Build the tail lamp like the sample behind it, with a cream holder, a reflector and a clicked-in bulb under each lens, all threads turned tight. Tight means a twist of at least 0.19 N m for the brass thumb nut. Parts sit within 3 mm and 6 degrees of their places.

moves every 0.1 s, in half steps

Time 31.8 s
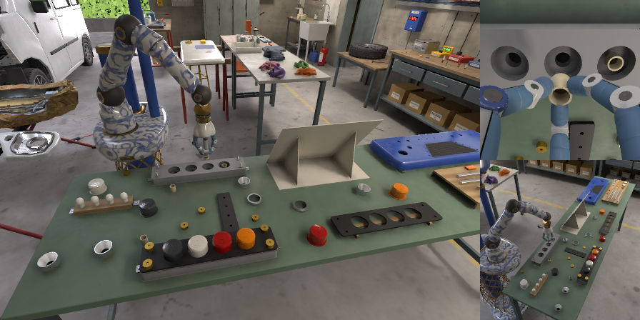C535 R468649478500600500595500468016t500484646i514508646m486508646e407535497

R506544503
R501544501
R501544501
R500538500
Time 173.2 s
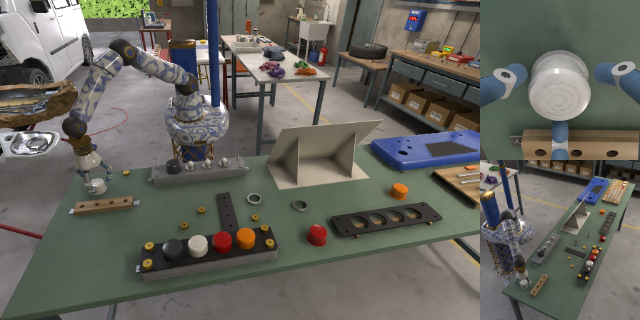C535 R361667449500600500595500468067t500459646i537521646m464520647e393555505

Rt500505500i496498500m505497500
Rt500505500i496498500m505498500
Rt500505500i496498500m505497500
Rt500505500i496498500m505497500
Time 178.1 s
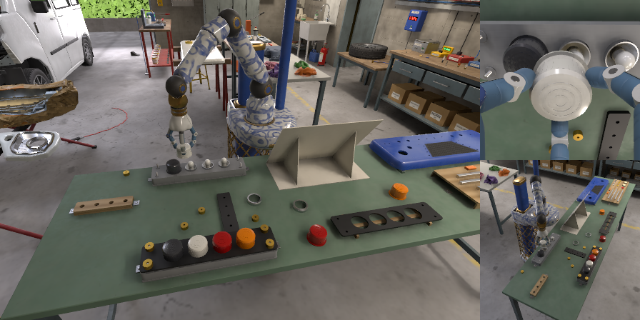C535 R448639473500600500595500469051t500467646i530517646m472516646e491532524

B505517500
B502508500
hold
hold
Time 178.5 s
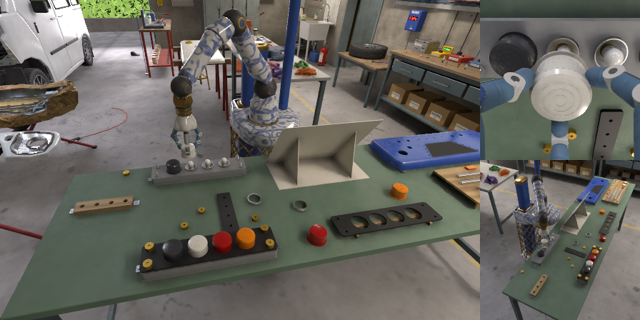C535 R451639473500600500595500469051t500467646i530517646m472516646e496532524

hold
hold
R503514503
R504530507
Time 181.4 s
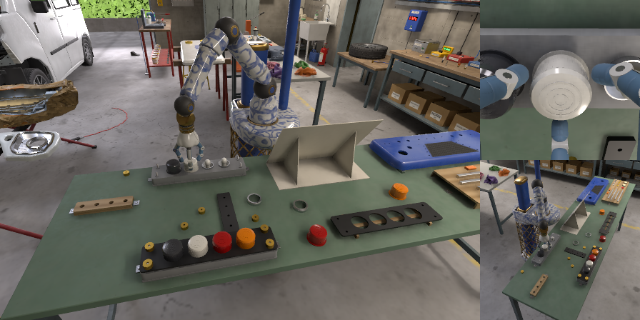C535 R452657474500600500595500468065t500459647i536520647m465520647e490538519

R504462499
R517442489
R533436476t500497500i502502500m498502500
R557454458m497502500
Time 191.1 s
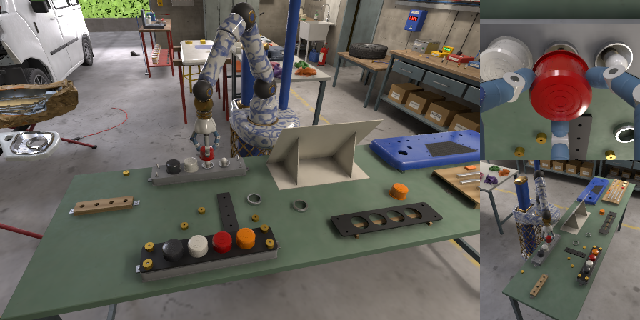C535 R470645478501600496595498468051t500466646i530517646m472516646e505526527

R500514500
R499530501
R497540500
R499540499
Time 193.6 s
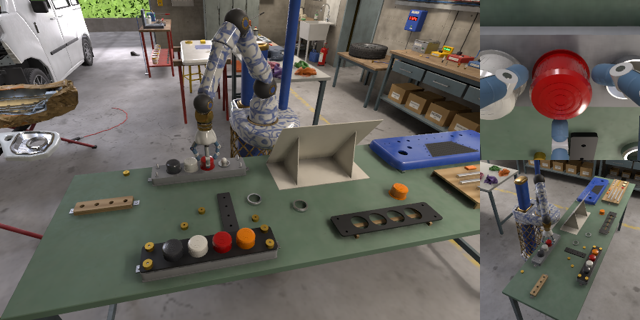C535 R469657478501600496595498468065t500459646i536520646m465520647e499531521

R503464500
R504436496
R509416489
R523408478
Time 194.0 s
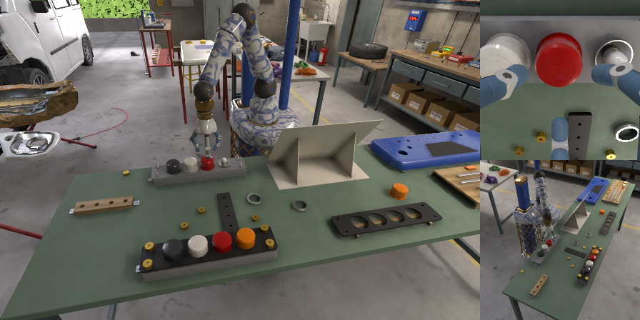C535 R471642476500600496595498468065t500459646i536520646m465520647e505526527

R537414463t500497500i502502500m497502500
R553432445
R566456433t500497500
R573476426501500499500
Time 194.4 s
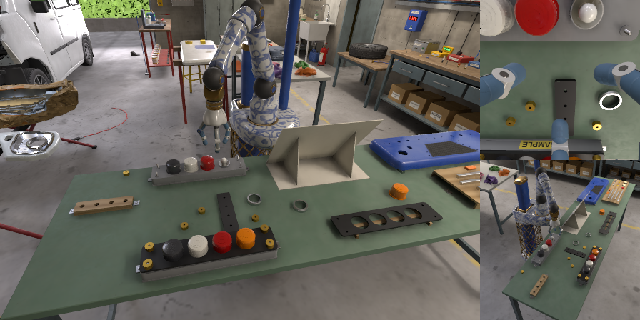C535 R482630464500600496595499468071t500456646i537522646m462522647e513523528

R575492423
R576498420
R577500421500500500500
R578500423
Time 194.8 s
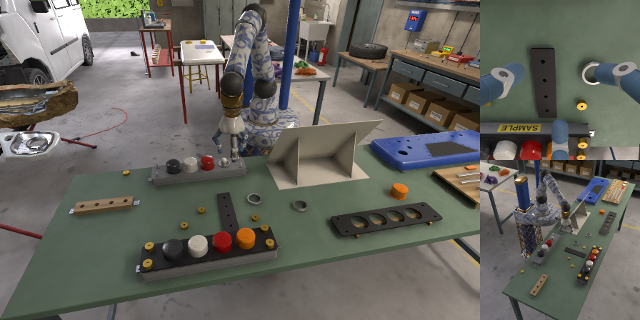C535 R499629447500600498595499468071t500456646i537522646m462522647e515526519

R580500424
R583500430
R587500437500500500500
R594500450
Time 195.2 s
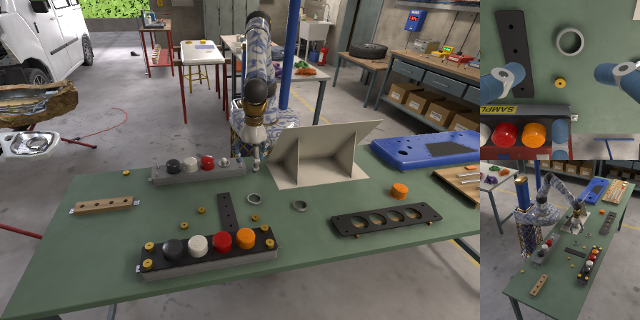C535 R517629433500600499595500468071t500456646i537522646m462522647e519531509

R599500458
R603500471
R606500482
R610500495
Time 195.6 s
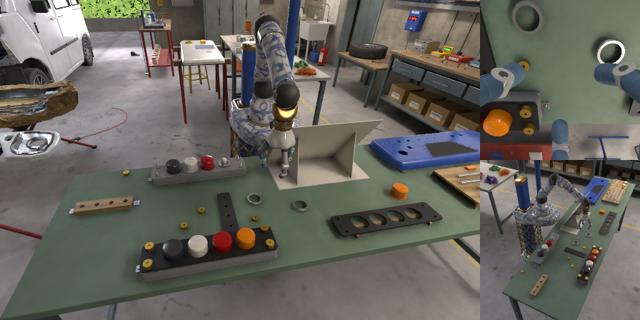C535 R539629428500600498595500468071t500456646i537522646m462522647e526534503

R610498504
R607500509501500499500
R607500509
R607500509
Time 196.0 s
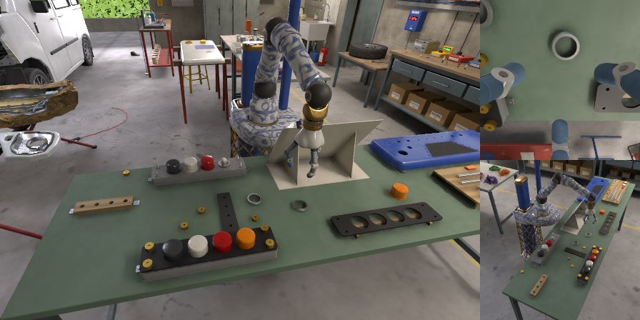C535 R562629429500600499595500468071t500456646i537522646m462522647e535535501

R609500511
R607498509
R607500509
R609508511
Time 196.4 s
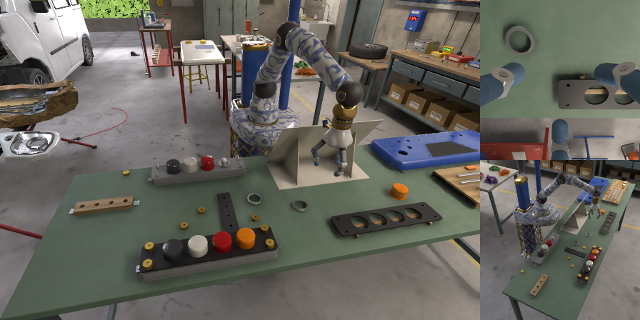C535 R585629431500600499595500468071t500456646i537522646m462522647e545538498

R606518511
R596538509
R582558506
R559576506e533544471
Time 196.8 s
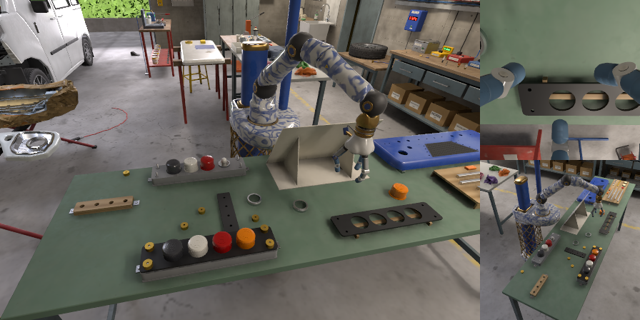C535 R604639433500600500595500468071t500456646i537522646m462522647e557546494

R537582503
R516568502
R506548500
R501524501
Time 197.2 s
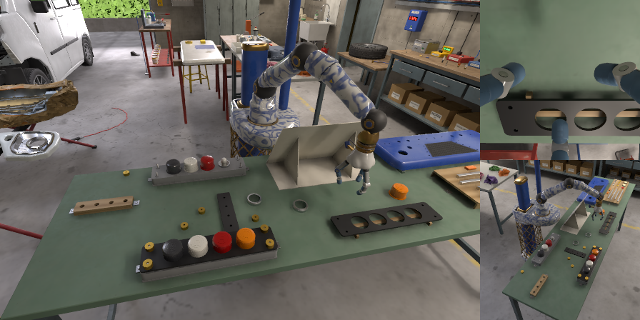C535 R608652433500600500595500468071t500456646i537522646m462522647e560553489

hold
hold
hold
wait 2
B500502500
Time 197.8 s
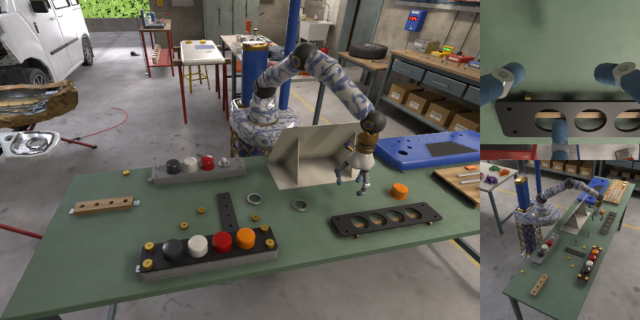C535 R608652433500600499595500468071t500456646i537522646m462522647e560553489

B500508500
R500500500 B500516500
R501500501501500501500 B500525500
B500533500
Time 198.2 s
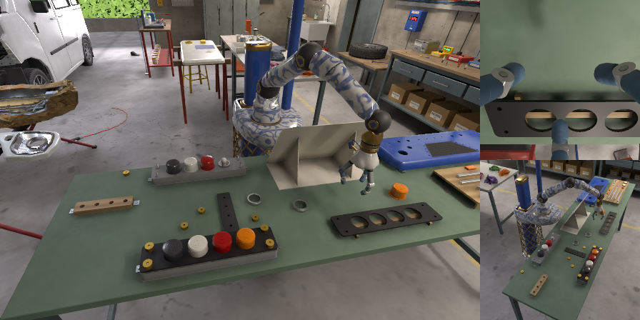C535 R613652434500600500595500468071t500456646i537522646m462522647e566553490

B500539500
B500544500
B500548500
B500550500
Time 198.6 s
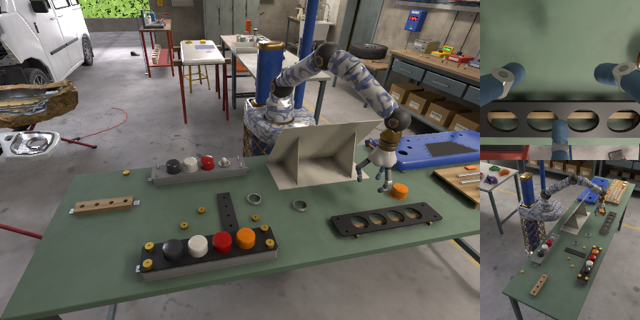C535 R631652438500600500595500468071t500456646i537522646m462522647e584553494

B500550500
R500500500 B500549500
B499546500
B499541500
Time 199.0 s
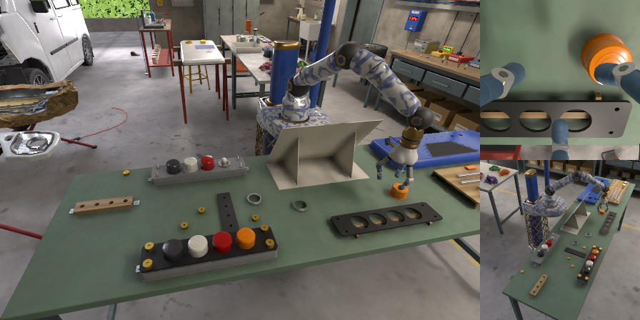C535 R652652442500600500595500468071t500456646i537522646m462522647e605553498

B500535501
B500528501
B500520500
B500511499
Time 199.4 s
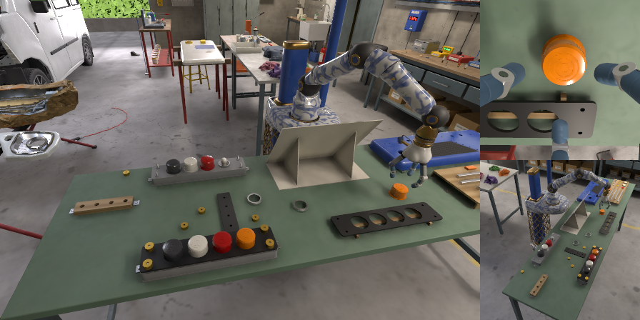C535 R664652445499600500595501468071t500456646i537522646m462522647e617553501

hold
hold
hold
hold
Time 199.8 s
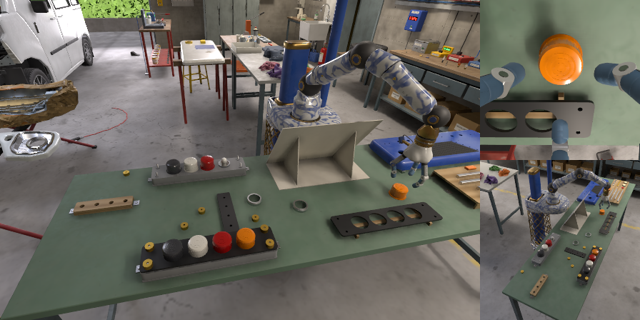C535 R665652445500600500595500468071t500456646i537522646m462522647e618553501

R501512501
R500526503
R499538504
R499544504500498500500
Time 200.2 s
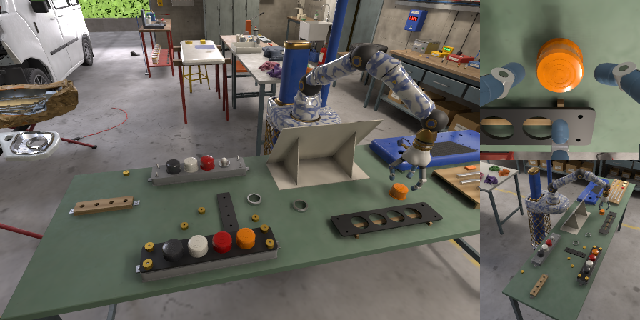C535 R665657446500600500595500468071t500456646i537522646m462522647e618555500

R500542503
R499538501
R499530501
R500526500
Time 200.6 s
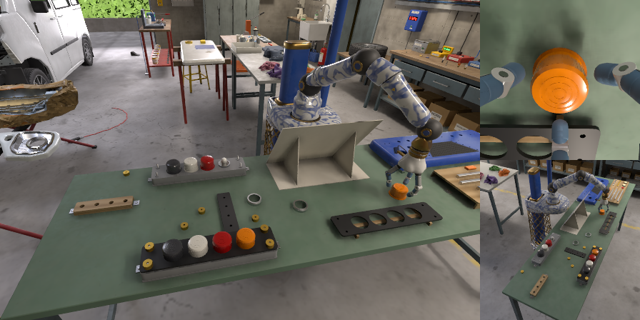C535 R665665446500600500595500469071t500456646i537522646m462522647e620559498

R500514500
R500504500
hold
hold
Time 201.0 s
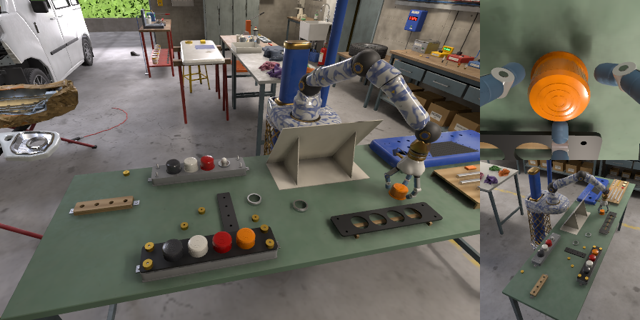C535 R665667446500600500595500469071t500456646i537522646m462522647e620560497

Rt500503500i498499500m502499500
Rt500505500i496498500m504497500
hold
Rt500505500i496497500m504497500
Rt500505500i496497500m505498500
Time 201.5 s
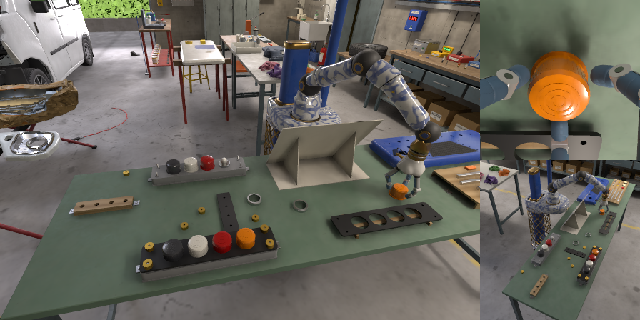C535 R665667446500600500595500469062t500461646i534520646m466519647e620560497

Rt500505500m505498500
Rt500505500i496498500m505498500
Rt500505500i496498500m505497500
Rt500501500i499500500m502499500
Rt500504499i494496499m507496498
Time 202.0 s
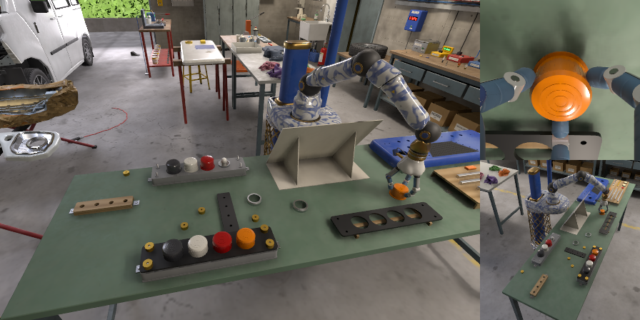C535 R665667446500600500595500469053t500466647i531518647m470518647e620560497

Rt500509497i489493496m512492495
Rt500511496i486492495m515491494
Rm514492495
hold
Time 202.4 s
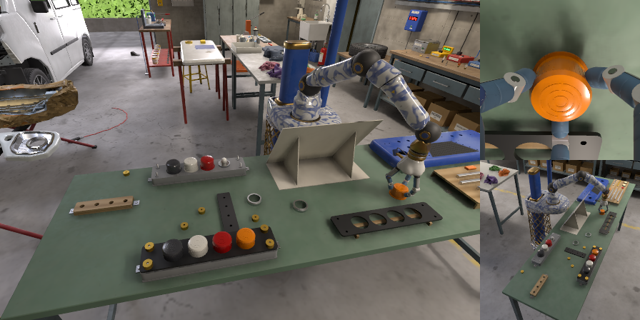C535 R665667446500600500595500469051t500467646i530517646m471517646e620560497

hold
R500484500
R499464499
R494436500
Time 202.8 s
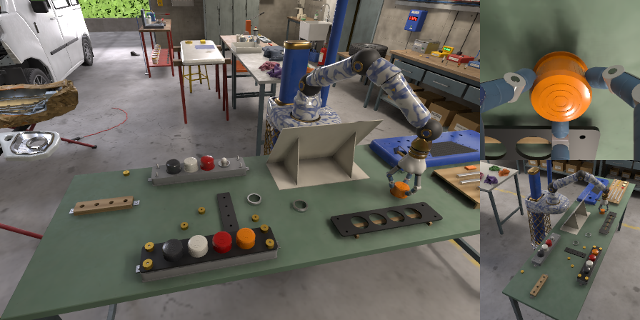C535 R665664446500600500595500469051t500467646i530517646m471517646e619558498

R484416498
R465410496
R442420493
R418442488
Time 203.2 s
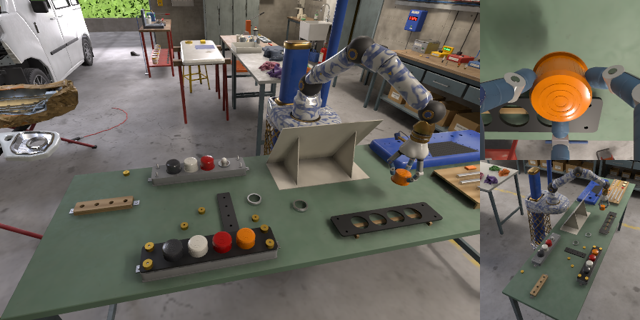C535 R658646445500600500595500469051t500467646i530517646m471517646e613548503

R401466485
R394486484
R393496485
R393500485
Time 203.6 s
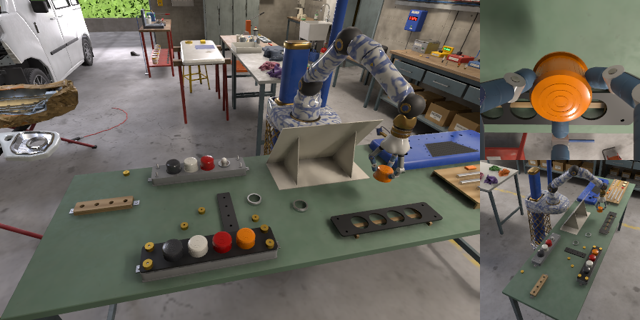C535 R636642442500600500595500469051t500467646i530517646m471517646e601542506

R391498484
R391500484
R391500487
R393500485
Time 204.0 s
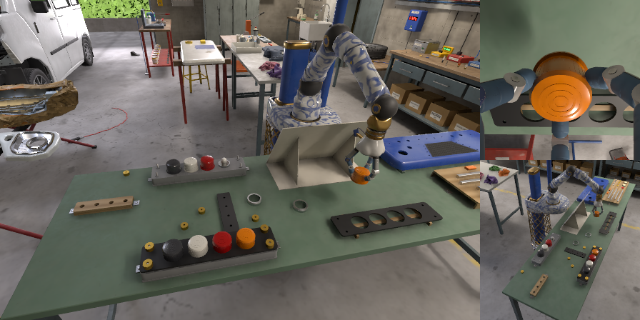C535 R613642439500600500595500469051t500467646i530517646m471517646e590540507

R393500485
R393500485
R393498485
R393498485
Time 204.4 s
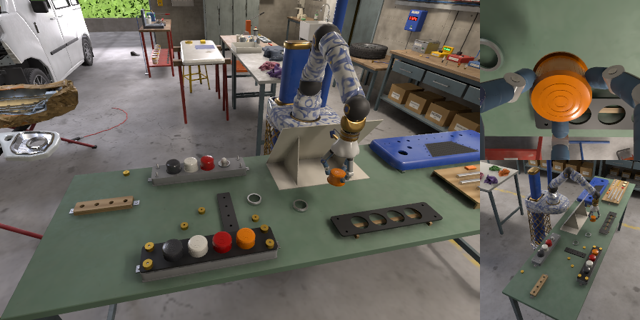C535 R590642436500600500595500469051t500467646i530517646m471517646e580541507

R393500485
R393500485
R393500485
R393498485
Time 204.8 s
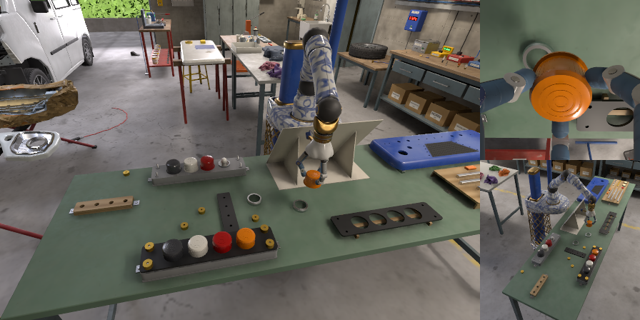C535 R568642432501600500595499469051t500467646i530517646m471517646e571544506

R393500485
R393500485501500501500
R394500487
R394500492t500510497i486494495m513491495
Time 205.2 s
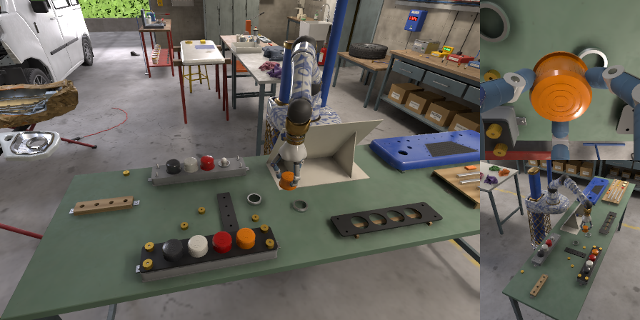C535 R545642429501600501595500469051t500467646i530517646m471517646e561551504

R393500502
R394500518
R398500533
R408498552
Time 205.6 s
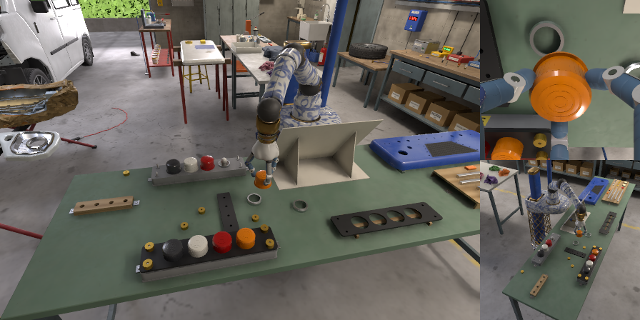C535 R522642433501600500595500469051t500467646i529517646m470516646e551556505

R416498566
R427498580
R437498587i487493496m514493495
R443500593
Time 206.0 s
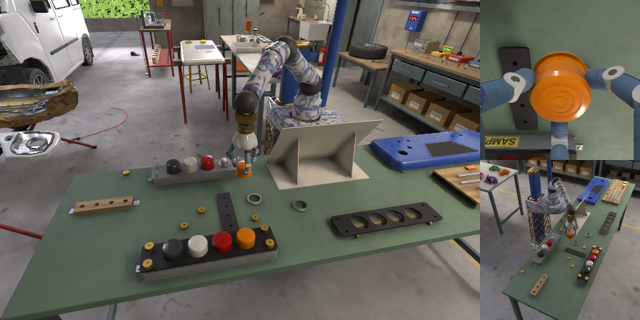C535 R506642449500600500595500469051t500467646i529517646m470516646e545551515

R446500593e476472558
R446500593
R446498593
R448498590
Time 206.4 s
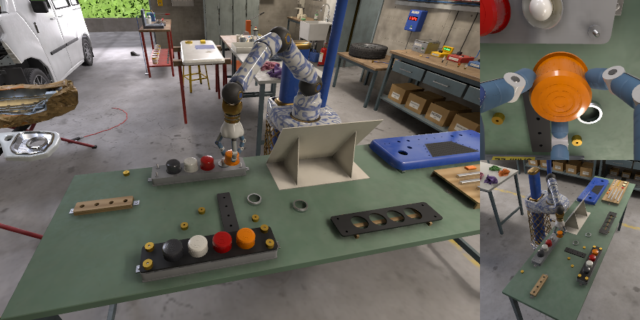C535 R495642468500600499595500469051t500467646i529517646m471517646e540545527

R454502582
R466510556
R483520531
R494516511
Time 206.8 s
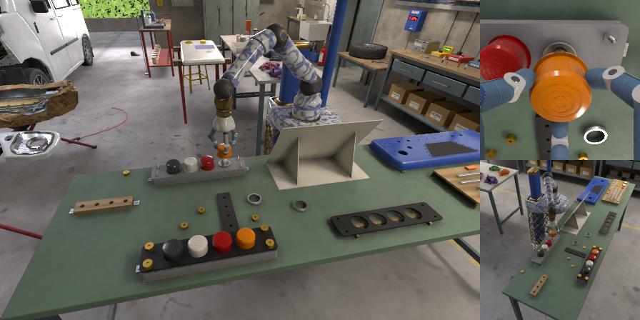C535 R488644481500600499595500469051t500467646i529517646m471517646e538544533

hold
hold
Ri487492495
R500502500
R500514500
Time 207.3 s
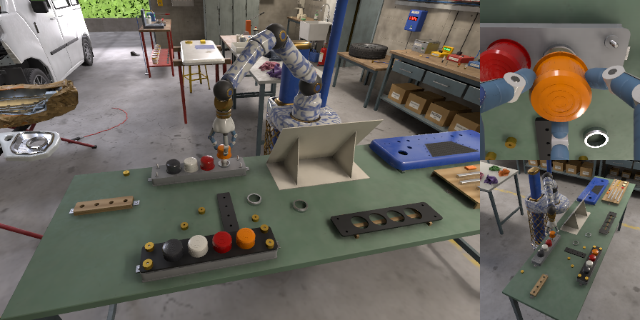C535 R487645481500600500595500469051t500467646i529517646m471517646e537544533

R500530500
R499540499
R499540499
R500532500
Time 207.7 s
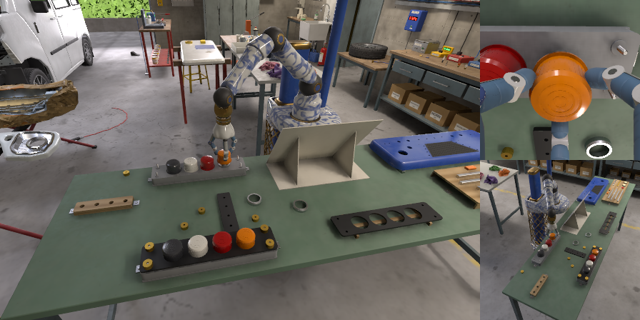C535 R487653481500600500595500469051t500467646i529517646m471517646e535547532

R500524500
R501518501
R500516500
R500508500
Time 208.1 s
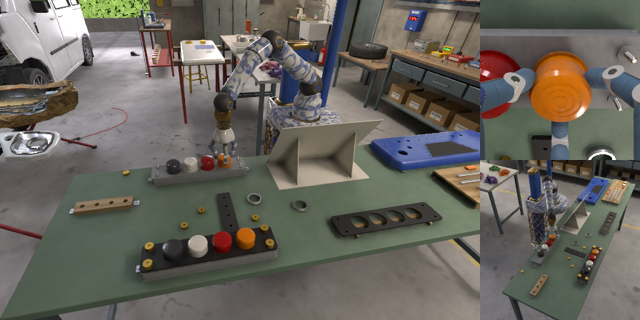C535 R487657481500600500595500469051t500467646i529517646m471517646e534549531

R500502500
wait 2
Rt500505499i493496498m507497498
Rt500499500i499500500m501500500
Ri501500500m499500500
Rt500499500i501501500m499500500
Rt500498500i502501500m498501500
Rt500497500i502501500m498501500
